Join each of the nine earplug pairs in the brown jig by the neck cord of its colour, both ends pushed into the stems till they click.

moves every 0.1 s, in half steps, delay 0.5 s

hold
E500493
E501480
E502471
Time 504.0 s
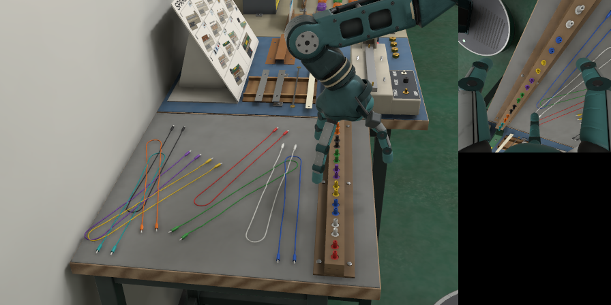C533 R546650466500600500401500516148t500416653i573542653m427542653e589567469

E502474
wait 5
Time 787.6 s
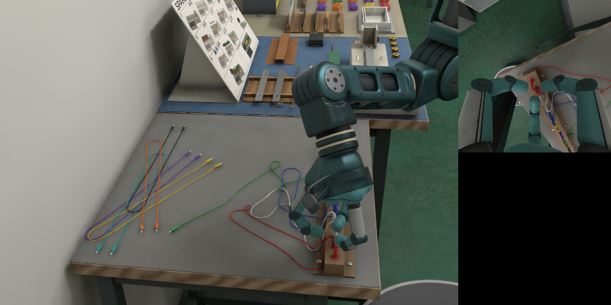C533 R532654415490599496454499589024t500480636i518510637m483510637e586608465

R454476514522422569500
R472476513527420566500
R486476512533420565500
R499482516539422562500
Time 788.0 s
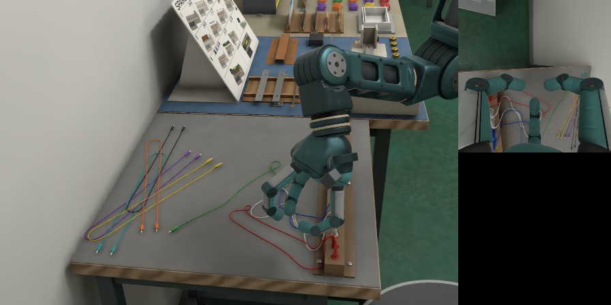C533 R514647417448582477424467556035t500475636i522513637m478513637e588609468

R510490523546424559500
R519500531554426554500
R527510538559426549500
R534520547564424542500
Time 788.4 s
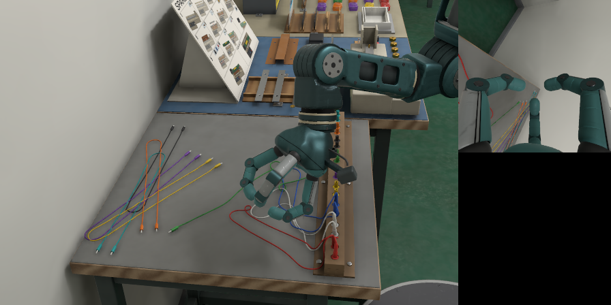C533 R504641419433556451435424502035t500475636i523513637m478513637e591610471

R538526557567424536500
R539528566568424529500
R541526578569424523500
R540524593572424518500
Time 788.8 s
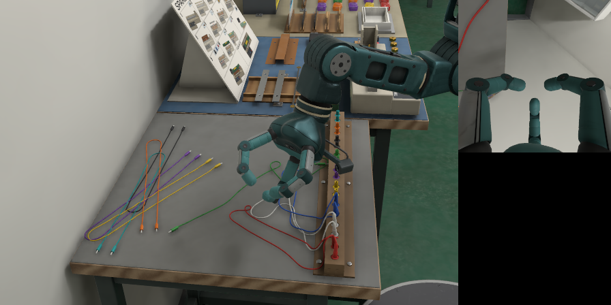C533 R507639425444550434486416447035t500475636i523513637m478513637e597611474

R535522604575426514500
R533518612579432509500
R530516617580436503500
R529518615576438493500
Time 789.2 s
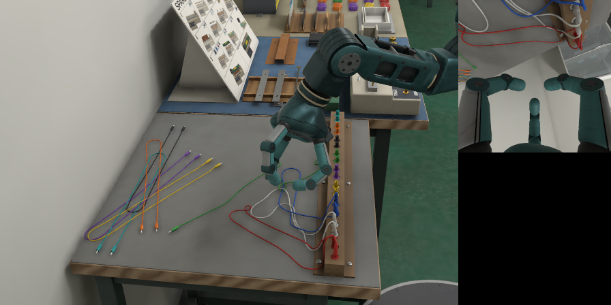C533 R516645438468572439544454423035t500475636i523513637m478513637e604612476

R526522607569442489500
R516542574549460490500
R509560539527478493500
R505562515
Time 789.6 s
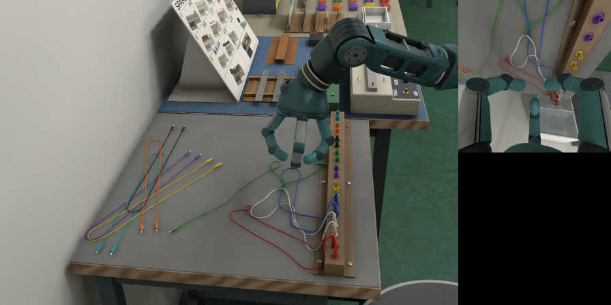C533 R524650462485596475584499446035t500475636i523513637m478513637e610612478

R503550504
R502528500
R500510500
hold
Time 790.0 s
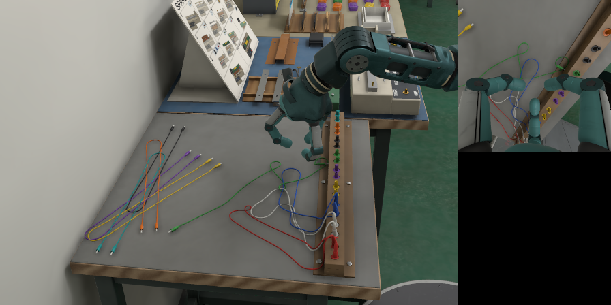C533 R529658483494599514598509481035t500475636i523513637m478513637e614611478

hold
R500510498
R499524496
R499528494
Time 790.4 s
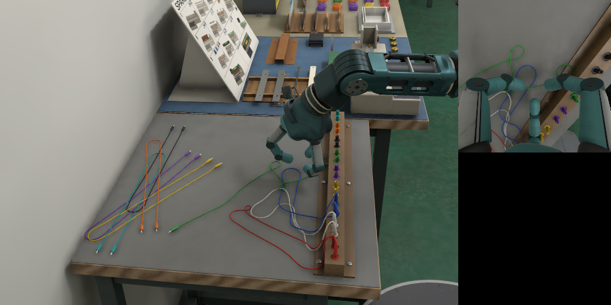C533 R529666484494598516598509483035t500475636i523513637m478513637e616611478

R497524496
R500518498
R500512502
R502506514
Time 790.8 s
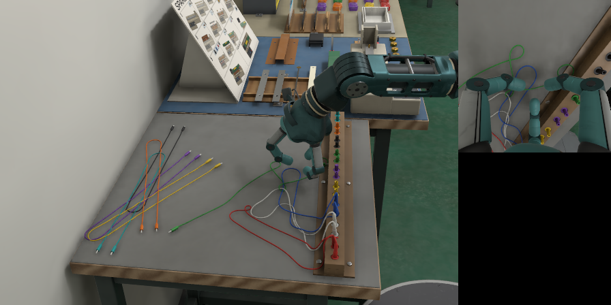C533 R529668484494598516598509483035t500475636i523513637m478513637e616611478

R505502528
R506500537
R507500539
R506500537
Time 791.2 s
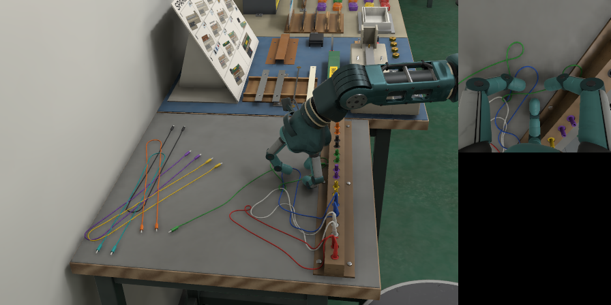C533 R529673483494598516598509483035t500475636i523513637m478513637e615611478

R507500527502500500500
R504500513
R501500504
hold
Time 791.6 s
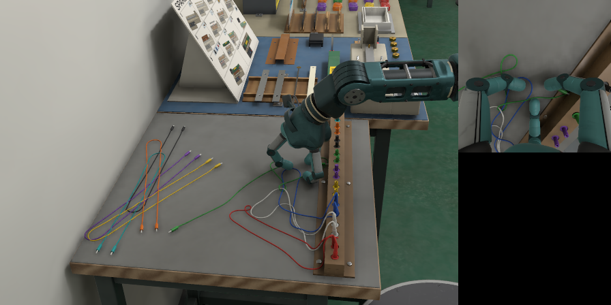C533 R530673490494599516598509483035t500475636i523513637m478513637e616611477

hold
R502500512500510500500
R504502526500520500500
R505502532500524500500
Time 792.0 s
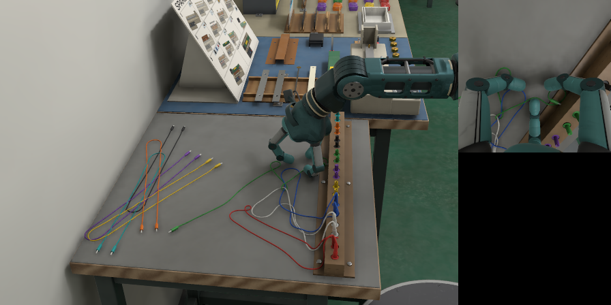C533 R531673494494598517598509483035t500475636i523513637m478513637e617611476

R505502532500524500500
R503502532500524500500
R502500534500522500500
R498500537502518500500
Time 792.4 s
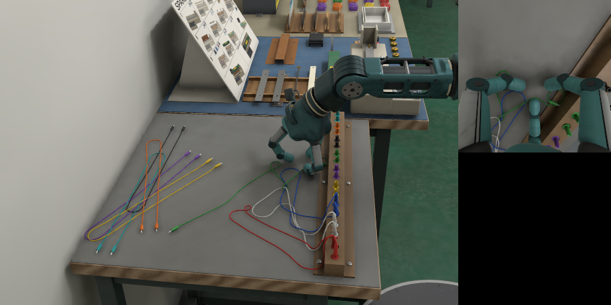C533 R531673496495598517597509478035t500475636i523513637m478513637e617611476

R496502537502516500500
R494502537500514500500
R490500540500514500500m499501500
R484500539502512500500
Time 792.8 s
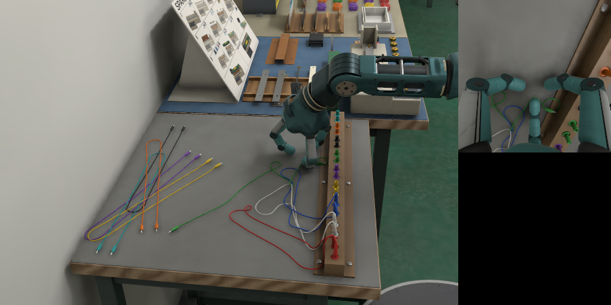C533 R532674503498599517592509461035t500475636i523513637m478513636e615611476

R480500538502512500500
R476500538500510500500m499500501
R474500539500510500500
R472500537502510500500
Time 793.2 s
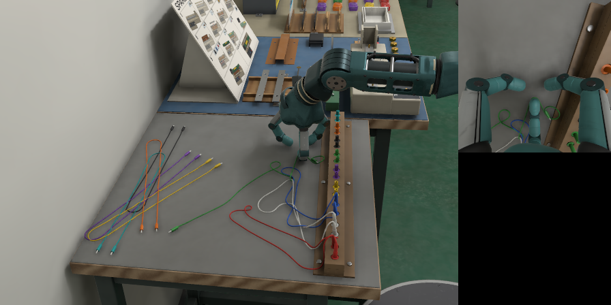C533 R531674511500599517586509450035t500475636i523513637m478513636e611611476

R472500537502510500500m500500501
R472500537500510500500
R472502537500508500500
R472502537502508500500
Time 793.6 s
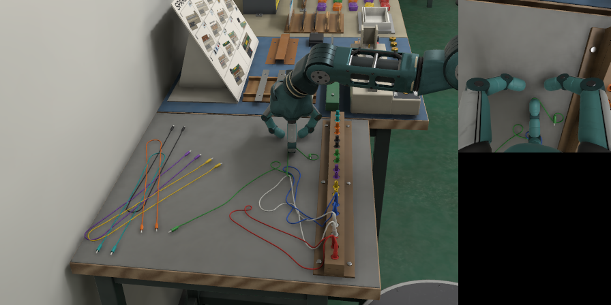C533 R527674520501599517582509443036t500474636i523513637m477513636e604612478

R472500537502510502500
R473500535500510502500
R476500528500508500500
R483496509
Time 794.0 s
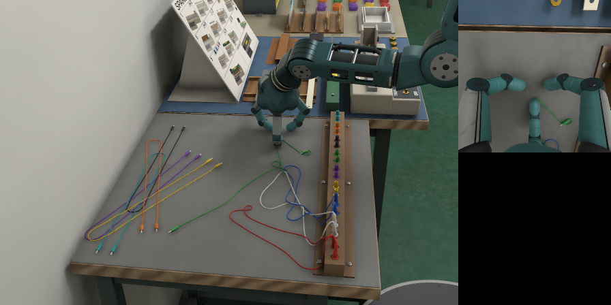C533 R521674528503599517577508437035t500474636i523513637m478513636e594611482

R490488491
R495468485
R498452488
R499450492m500500499
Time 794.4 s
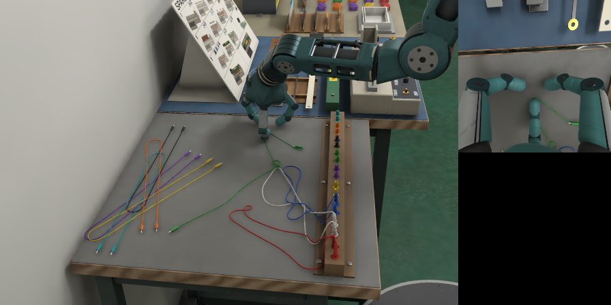C533 R515674535503599517573509432035t500474636i523513637m478513636e586608486

R499456494
R500474498
R500492500
hold
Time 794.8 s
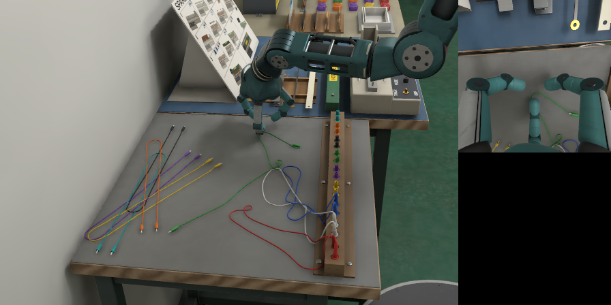C533 R513669534504598517572509431036t500474636i523513637m477513637e584608487

hold
hold
hold
hold
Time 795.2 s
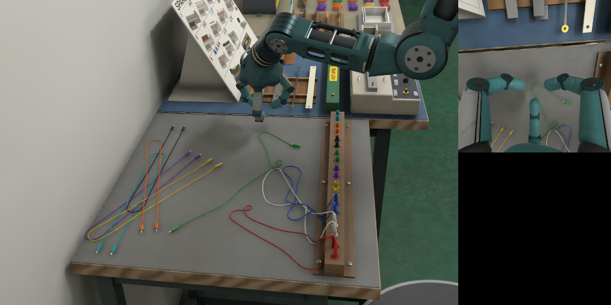C533 R513661534504598517572509431035t500474636i523513637m477513636e584608486

hold
Rt500503500i497498500m503499500
Rt500509500i492495500m507496500
Rt500501500i499499499m501499500
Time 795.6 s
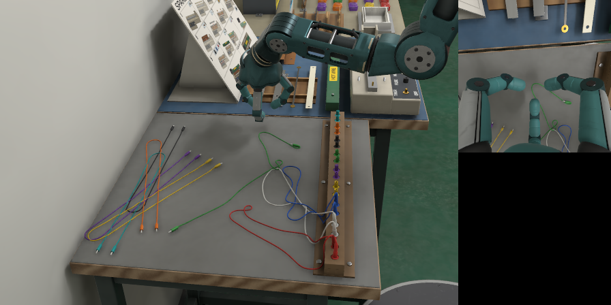C533 R513661534504598517572509431035t500474636i523513637m477513636e584608486

Rt500502498i496498497m504498498
Rt500502500i496498500m503498500
Ri497498501
Rt500503501i497498501m503498501
